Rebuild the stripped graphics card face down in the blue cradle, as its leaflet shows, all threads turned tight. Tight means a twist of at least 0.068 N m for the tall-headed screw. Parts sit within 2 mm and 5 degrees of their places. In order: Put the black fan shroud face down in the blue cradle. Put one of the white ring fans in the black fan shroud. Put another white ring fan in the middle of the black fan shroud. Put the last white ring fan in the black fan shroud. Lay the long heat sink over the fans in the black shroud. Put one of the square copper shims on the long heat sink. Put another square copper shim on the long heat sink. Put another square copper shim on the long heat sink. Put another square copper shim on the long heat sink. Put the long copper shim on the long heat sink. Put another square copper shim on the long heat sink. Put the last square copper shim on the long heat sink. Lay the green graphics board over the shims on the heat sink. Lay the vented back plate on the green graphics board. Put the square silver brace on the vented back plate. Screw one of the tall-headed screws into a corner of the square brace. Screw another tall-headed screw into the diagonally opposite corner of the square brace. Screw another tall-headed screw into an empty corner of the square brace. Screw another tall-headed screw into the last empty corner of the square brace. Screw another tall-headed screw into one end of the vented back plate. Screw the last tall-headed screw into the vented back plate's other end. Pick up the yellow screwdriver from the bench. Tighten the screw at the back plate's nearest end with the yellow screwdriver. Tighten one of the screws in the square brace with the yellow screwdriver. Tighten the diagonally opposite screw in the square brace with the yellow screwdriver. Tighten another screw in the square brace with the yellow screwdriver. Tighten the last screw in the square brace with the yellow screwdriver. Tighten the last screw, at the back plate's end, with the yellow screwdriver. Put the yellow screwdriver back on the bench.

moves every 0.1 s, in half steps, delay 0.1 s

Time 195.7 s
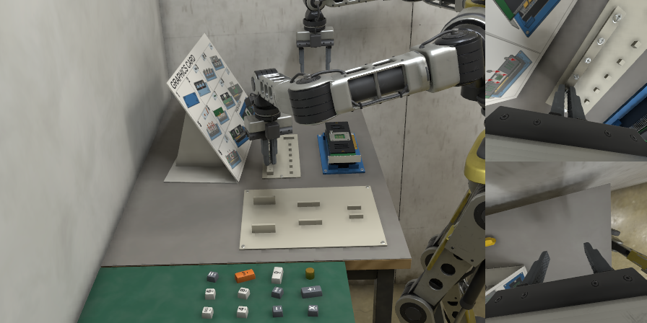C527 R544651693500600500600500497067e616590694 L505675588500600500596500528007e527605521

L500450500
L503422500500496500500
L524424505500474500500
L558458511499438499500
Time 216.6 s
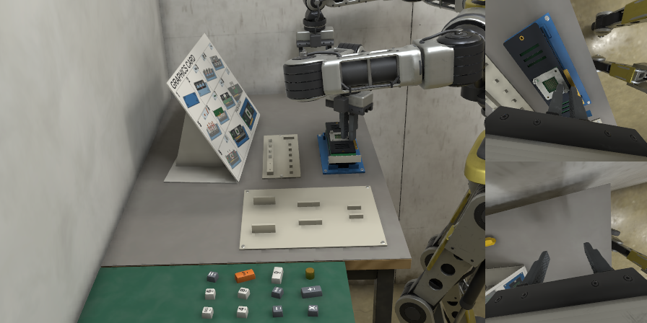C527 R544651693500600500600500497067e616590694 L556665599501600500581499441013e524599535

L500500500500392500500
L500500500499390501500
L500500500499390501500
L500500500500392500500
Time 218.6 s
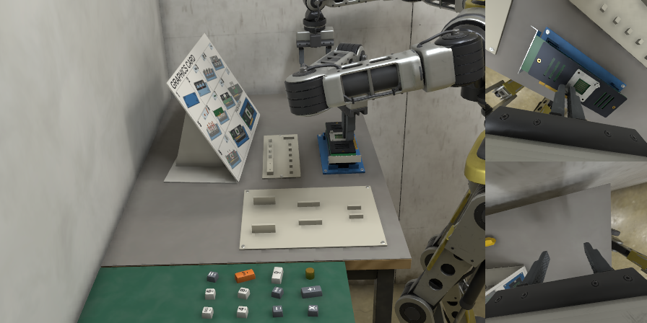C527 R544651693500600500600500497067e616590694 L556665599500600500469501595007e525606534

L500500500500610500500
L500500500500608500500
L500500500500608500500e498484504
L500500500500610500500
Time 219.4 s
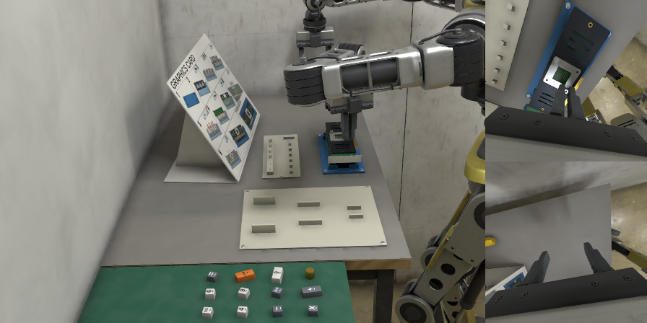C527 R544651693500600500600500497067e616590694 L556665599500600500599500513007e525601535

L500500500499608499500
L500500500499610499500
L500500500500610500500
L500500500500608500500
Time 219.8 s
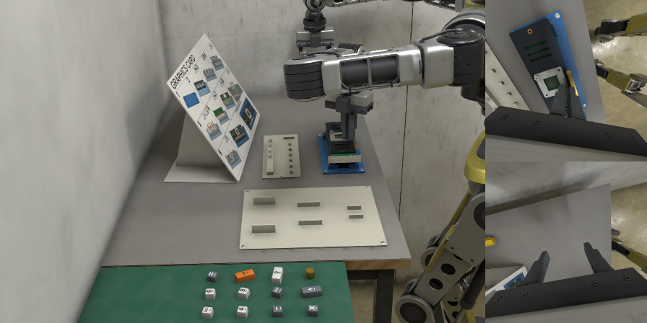C527 R544651693500600500600500497067e616590694 L556665599500600499577500436007e525599535

L500500500500608500500e499484501
L500500500500610500500
L500500500500610500500
L500500500499608499500
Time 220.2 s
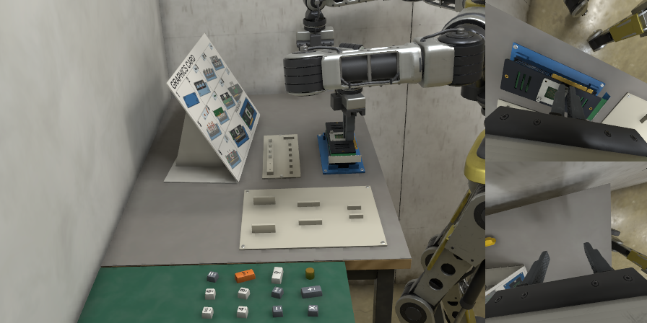C527 R544651693500600500600500497067e616590694 L556665599500600500506500400007e524596536

L500500500499608499500
L500500500500610500500
L500500500500610500500
L500500500500608500500e499486501
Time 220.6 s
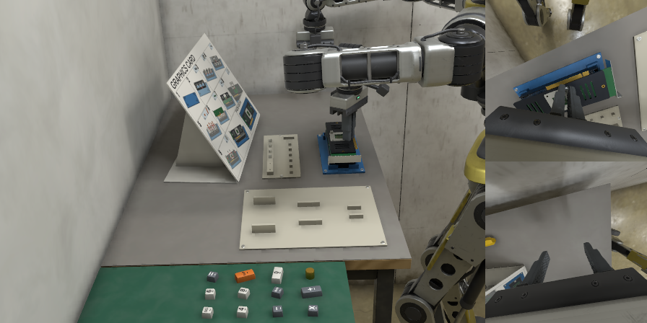C527 R544651693500600500600500497067e616590694 L556665599500600500431500428007e524595536

L500500500500608500500
L500500500500602500500
L500498500500564500500
L500498500500524500500
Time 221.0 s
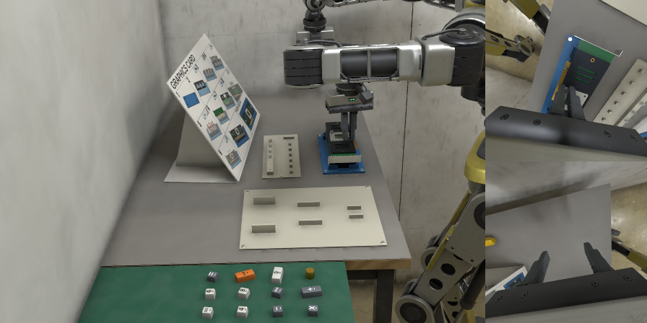C527 R544651693500600500600500497067e616590694 L556665599500600500400500495007e524593536

hold
hold
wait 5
L500498500500500500510
L500498500500500500506
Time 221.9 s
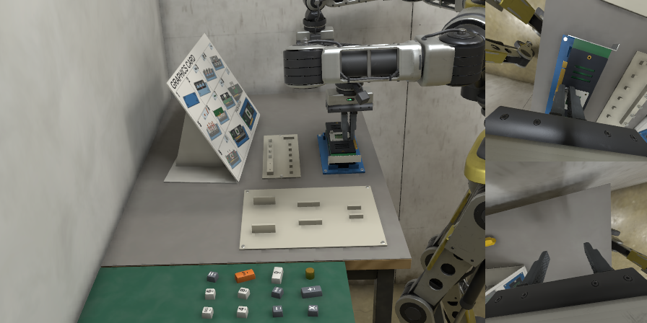C527 R544651693500600500600500497067e616590694 L556665599500600500400500499007e524593536

L500498500
hold
L500500500500474500500
L500500500500432500500
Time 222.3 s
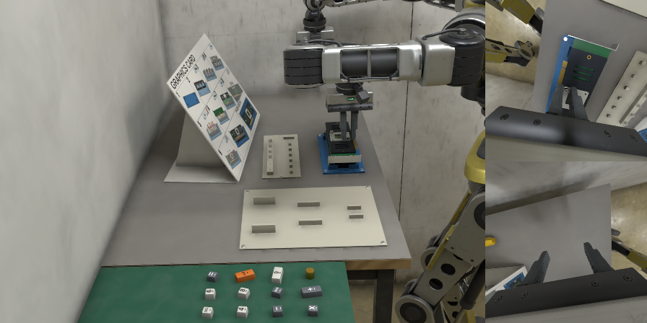C527 R544651693500600500600500497067e616590694 L556665599500600500400500499013e524593536

L500500500500402500500
L500502500500392500500e500504500
L500502500500390500500
L500500500500390500500
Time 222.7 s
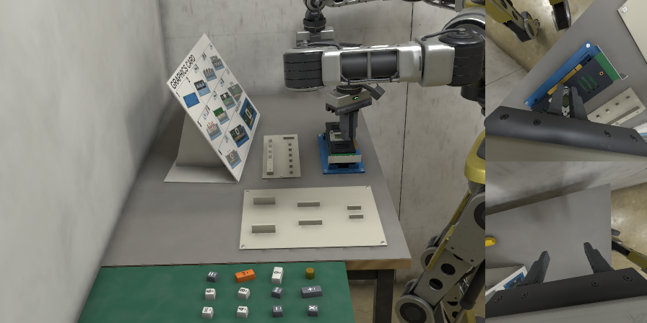C527 R544651693500600500600500497067e616590694 L556665599500600500420500439013e524594536

L500500500500390500500
L500500500500392500500
L500500500500392500500e501506501
L500500500500390500500
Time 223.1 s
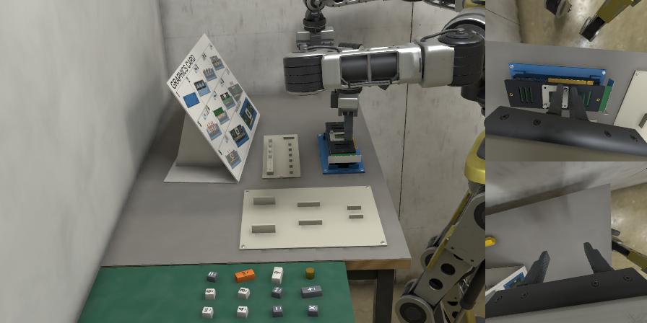C527 R544651693500600500600500497067e616590694 L556665599500600500490500400013e524596536

L500500500500390500500
L500500500500392500500
L500500500500392500500e500508497
L500500500500390500500
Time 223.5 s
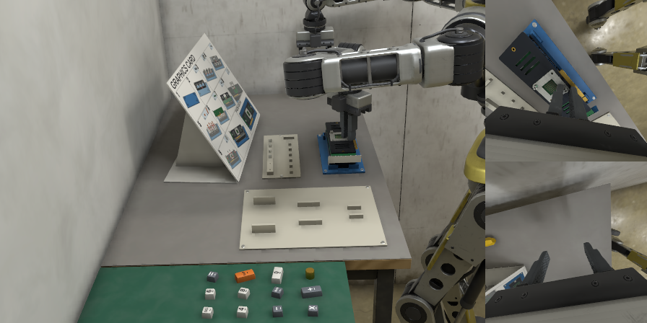C527 R544651693500600500600500497067e616590694 L556665599500600499566499425013e524598535

L500500500500390500500
L500500500500392500500e500506497
L500500500500392500500
L500500500499390501500
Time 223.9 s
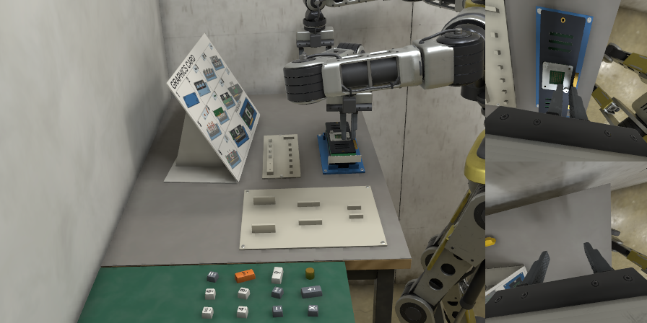C527 R544651693500600500600500497067e616590694 L556665599501600500600499498013e525600535

L500500500499390501500
L500500500500392500500
L500500500500392500500e501508499
L500500500500390500500
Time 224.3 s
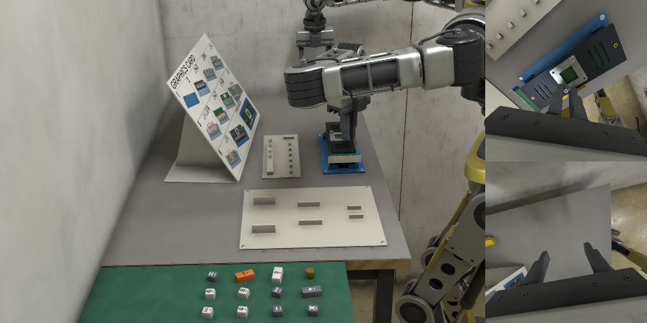C527 R544651693500600500600500497067e616590694 L556665599500600500569500572013e525603534

L500500500500390500500
L501500499500392500500
L500500500499392501500e501510501
L500500500499390501500
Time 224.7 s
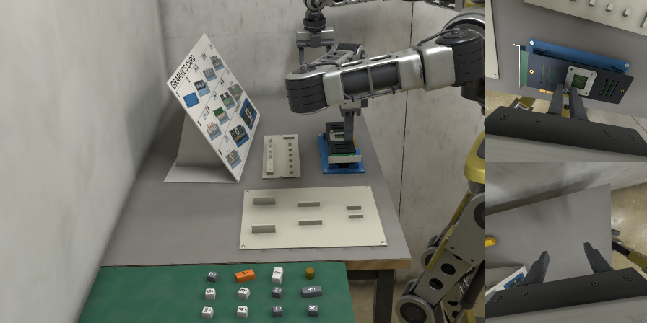C527 R544651693500600500600500497067e616590694 L556665599501600500494500600013e525605534

L500500500500416500500
L500500500500460500500
hold
hold
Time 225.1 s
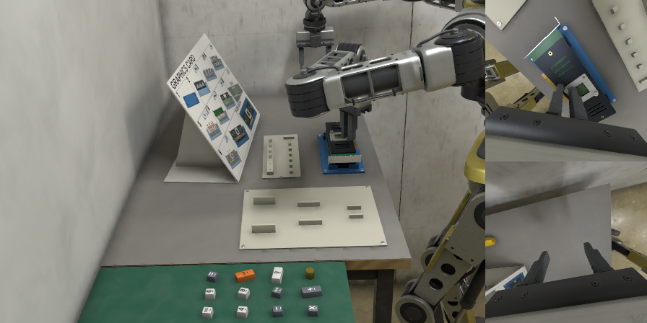C527 R544651693500600500600500497067e616590694 L556665599500600500440501580013e526607534

L500500500500500500500
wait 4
L500502500
hold
hold
hold
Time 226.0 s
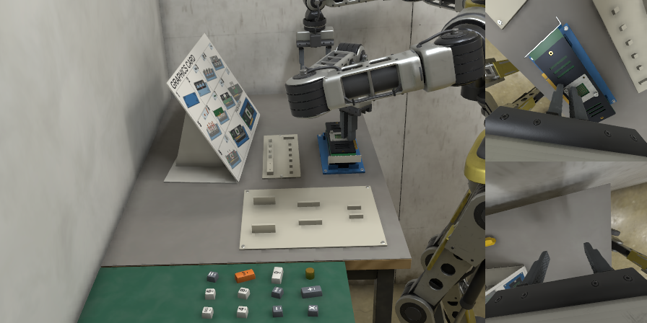C527 R544651693500600500600500497067e616590694 L556665599500600499439501580013e526607534

L500500500500546500487
L500500500500592500500e497484503
L500500500500608500500
L500500500500608500500
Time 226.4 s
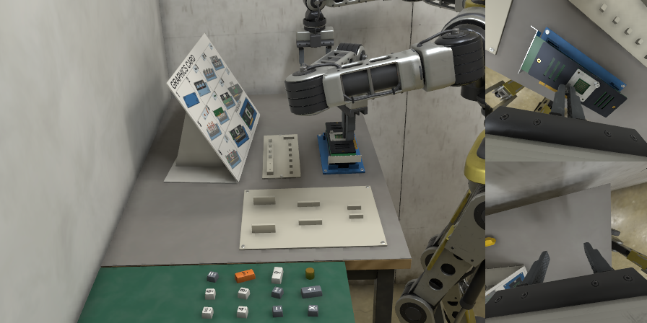C527 R544651693500600500600500497067e616590694 L556665599500600499479501598007e525606534

L501500499500608500500
L501500499500610500500
L500500500500610500500e497484500
L500500500499610499500
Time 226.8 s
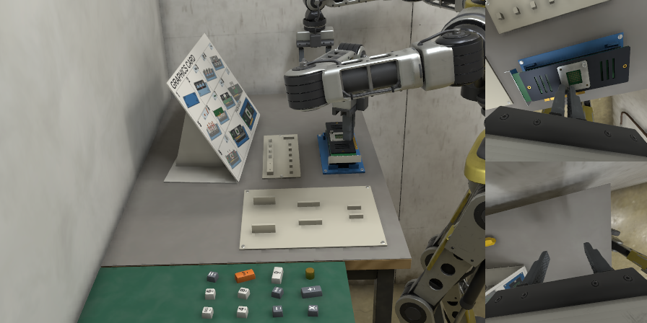C527 R544651693500600500600500497067e616590694 L556665599500600500549500587007e525604534

L500500500499610499500
L500500500500608500500
L500500500501608499500
L500500500500610500500e499486501
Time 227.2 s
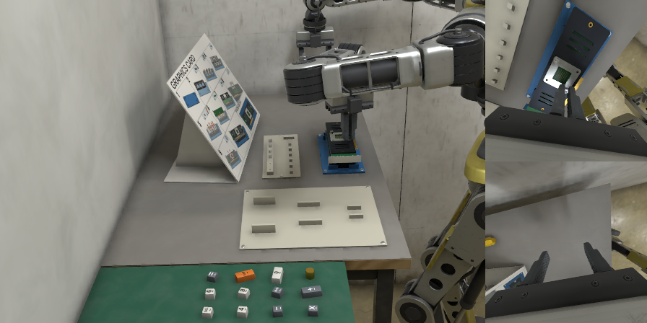C527 R544651693500600500600500497067e616590694 L556665599500600500599500514007e525601535

L500500500500610500500
L500500500500608500500
L500500500500608500500
L500500500500610500500
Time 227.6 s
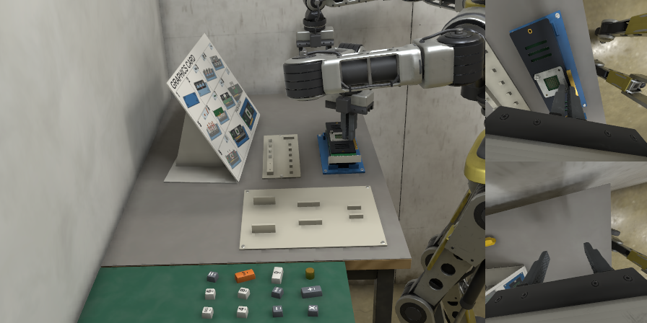C527 R544651693500600500600500497067e616590694 L556665599500600500583500445007e525599535

L500500500499610499500e499488501
L500500500499608499500
L500500500500608500500
L500500500500610500500
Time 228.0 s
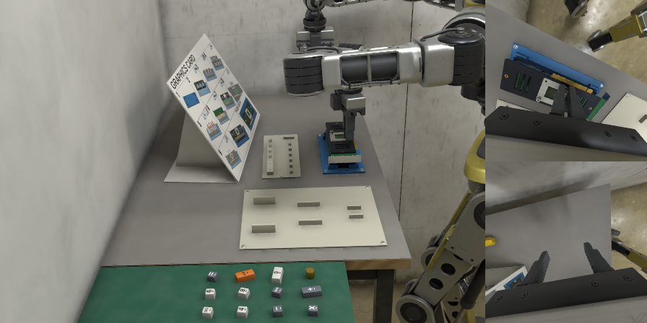C527 R544651693500600500600500497067e616590694 L556665599500600499506499400007e524597536

L500500500500610500500e499484501
L500500500500610500500
L500500500500610500500
L500500500500610500500
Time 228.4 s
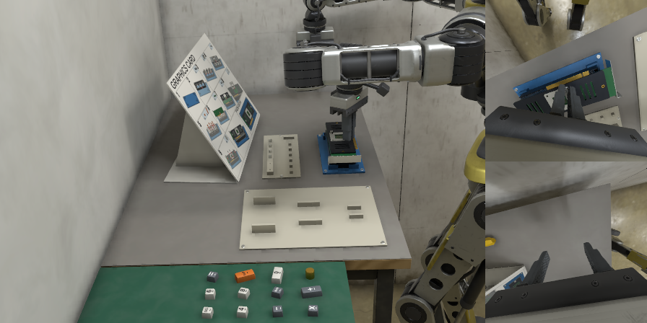C527 R544651693500600500600500497067e616590694 L556665599500600500431500428007e524594536

L500500500500610500500
L500500500500602500500
L500500500500564500500
hold
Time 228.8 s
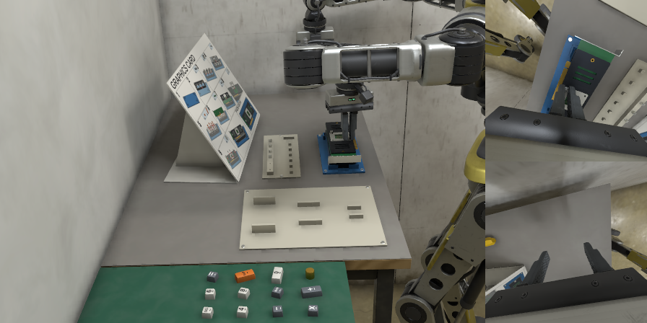C527 R544651693500600500600500497067e616590694 L556665599500600500400500495007e524593536

L500500500500504500500
hold
hold
L500500500500500500510
L500500500500500500509
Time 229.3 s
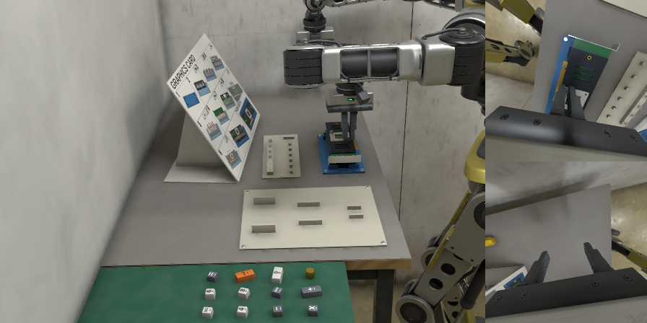C527 R544651693500600500600500497067e616590694 L556665599500600500400500499007e524593536

hold
hold
L500498500
L497484500500494500500
L492472500500484500500
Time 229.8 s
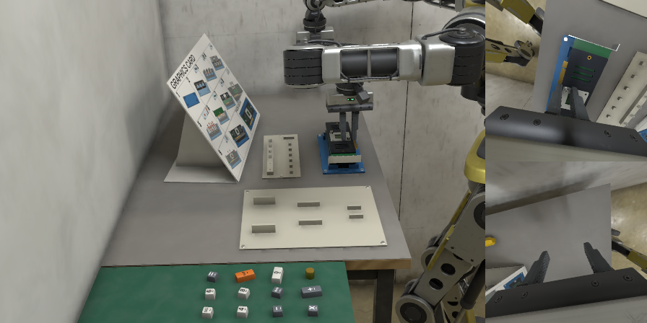C527 R544651693500600500600500497067e616590694 L556664599500600500400500499016e524593536

L475478499500452500500
L458490499500418500500e500490480
L448496497500400500500
L445498497500396500500
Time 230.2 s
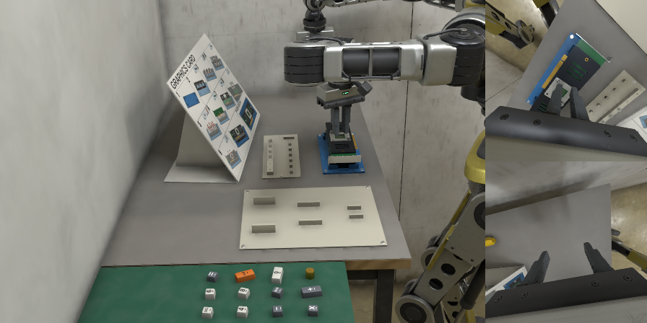C527 R544651693500600500600500497067e616590694 L549660599500600500410500456016e524590533

L445500497500396500500
L445502497500394500500
L446500499500394500500e502498490
L446500499500396500500
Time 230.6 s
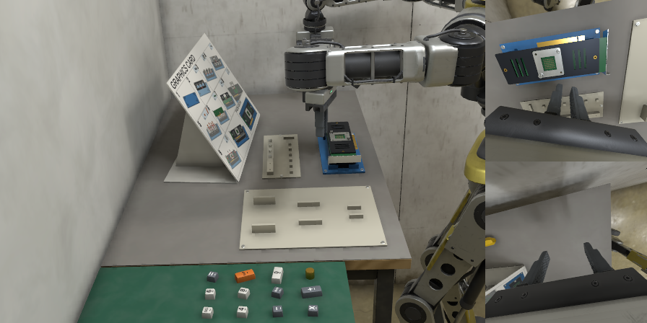C527 R544651693500600500600500497067e616590694 L537660598500600500470500405016e525591529

L445500497500396500500
L445500497500394500500
L445500497500394500500
L446500499501396501500
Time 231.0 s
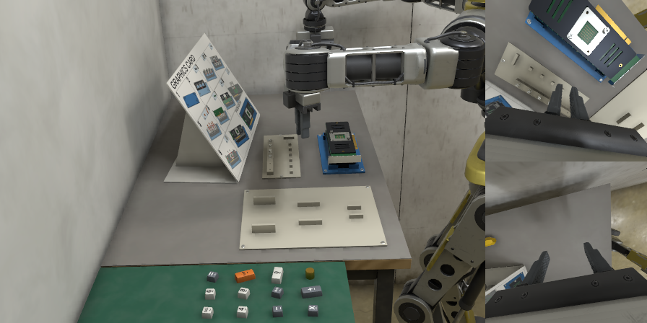C527 R544650693500600500600500497067e616591694 L525660598501600500547500412016e525592527

L446500499500396503500e500494500
L445500497500394500500
L446500499500396500500
L451504497500402500500
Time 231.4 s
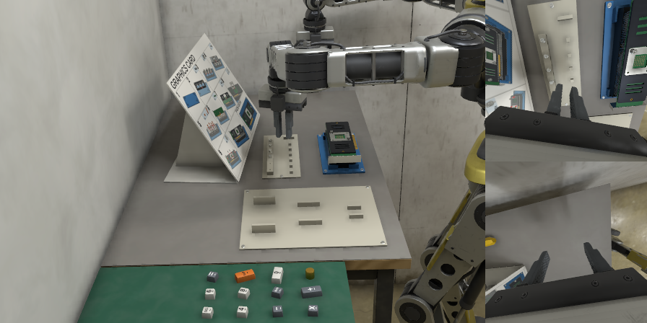C527 R544651693500600500600500497067e616590694 L513660597500600500596500472016e525591527

L460518499500422500500
L472536499500446500500
L484550498500472503500
L494554500500490503500
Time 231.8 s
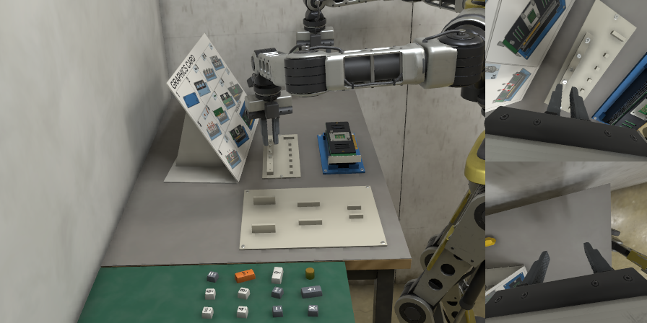C527 R544651693500600500600500497067e616590694 L505666597501600500597499523016e525594529

L500544500
L501528501
L500514500
hold
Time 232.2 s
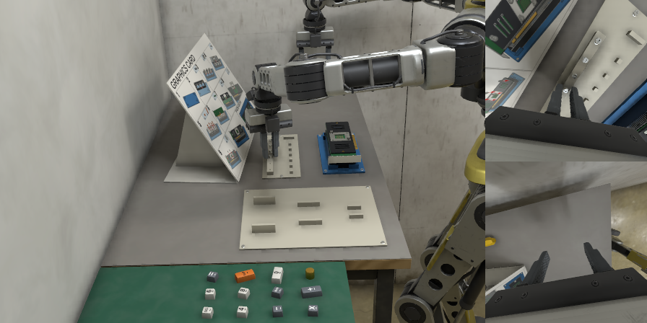C527 R544651693500600500600500497067e616590694 L505674597500600500597500525016e525599530

hold
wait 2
L500500500500500500484
hold
hold
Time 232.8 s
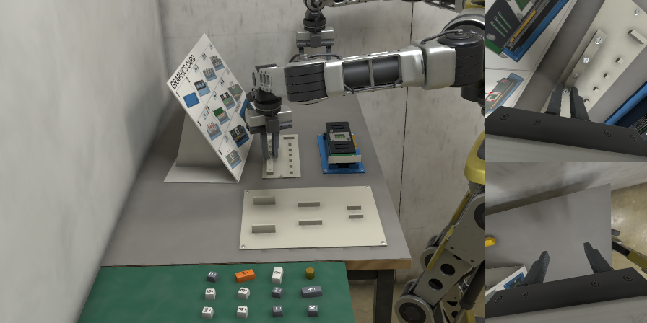C527 R544651693500600500600500497067e616590694 L505674597500600500597500525016e525599530

hold
L500490500
L500474500
L501450501
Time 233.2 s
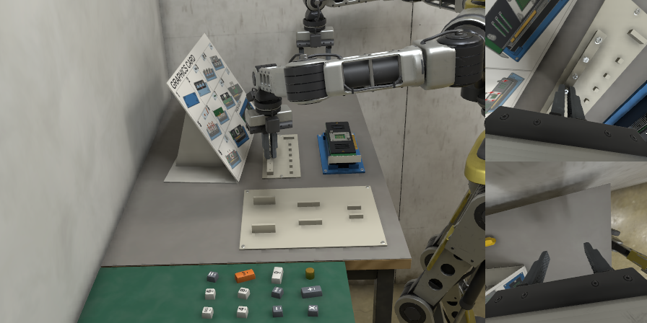C527 R544651693500600500600500497067e616590694 L505674597500600500597500525007e525599530

L504422502500496500500e499460490
Re500494500 L524424505500472500500e502458493
L558458514501436499500e500474503
L582488519499412499500
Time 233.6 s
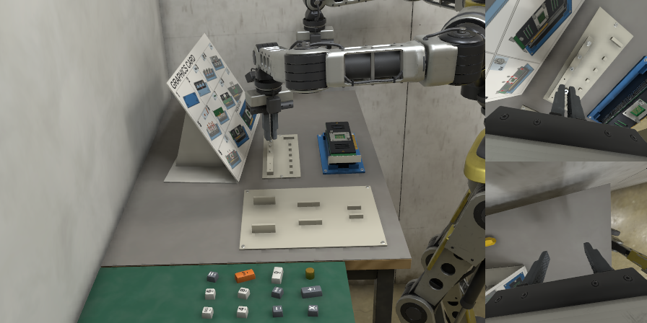C527 R544651693500600500600500497067e616589694 L507660597499600500594501534007e525591528

L587496522499404499500
L589500521499400499500
L589500521501400499500
L586500520501400499500
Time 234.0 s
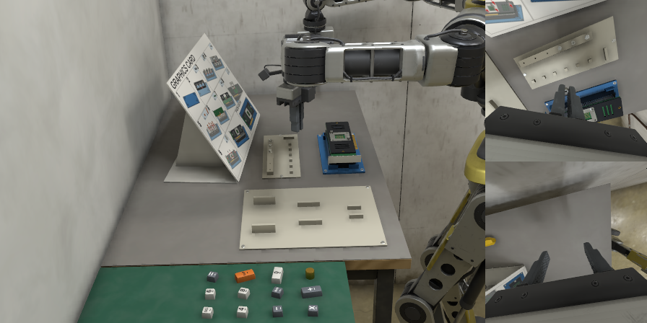C527 R544651693500600500600500497067e616589694 L526658602500600499550501586007e524590531

L587502522500400500500
L589502521499400499500e500494541
L582504519499406499500e502492542
L572508517500416500500
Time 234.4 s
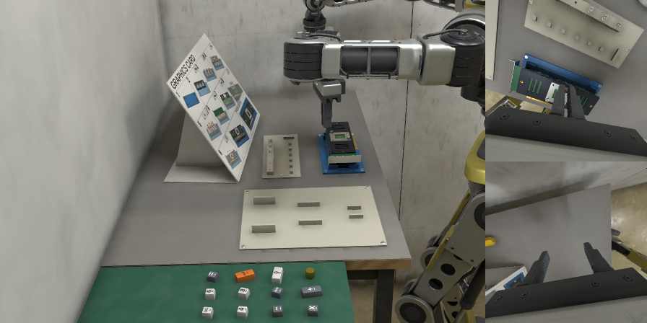C527 R544651693500600500600500497067e616589694 L545658606500600500478500598007e525589539

L549514511500442500500
L522520506501474499500
L506518500501492499500
hold
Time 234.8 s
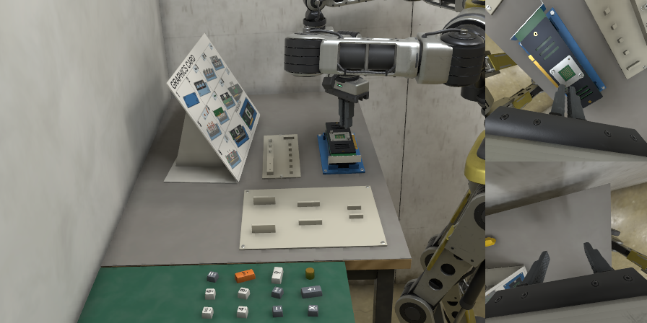C527 R544651693500600500600500497067e616589694 L556661609500600500440500580007e525590545

hold
hold
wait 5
L501504501
L501508501
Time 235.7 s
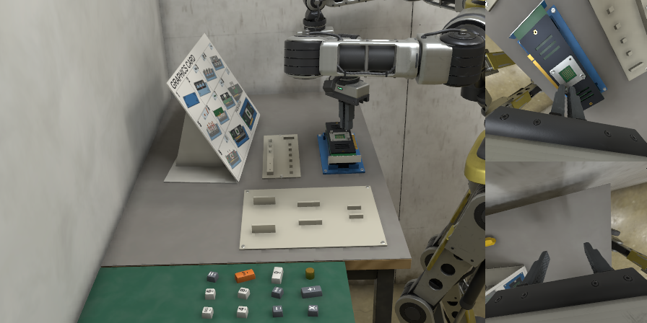C527 R544651693500600500600500497067e616589694 L556662609500600500439500579007e525591545

L503510500
L501510499
L500510500
L500508500
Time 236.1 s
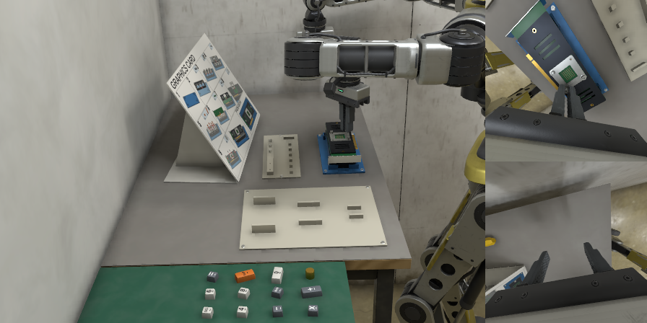C527 R544651693500600500600500497067e616589694 L556664609500600500439500579007e525592546

hold
hold
L500502500
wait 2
L500502500500546500500
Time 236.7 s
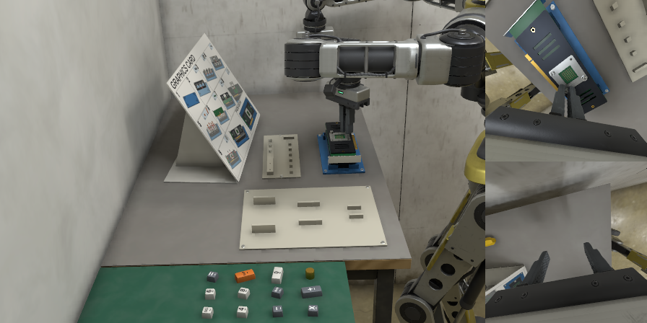C527 R544651693500600500600500497067e616589694 L556665609500600500439500579007e525593546

L499502501500592500500
L499502501500608500500
L499502501500610500500
L499502501500612500500e501492504
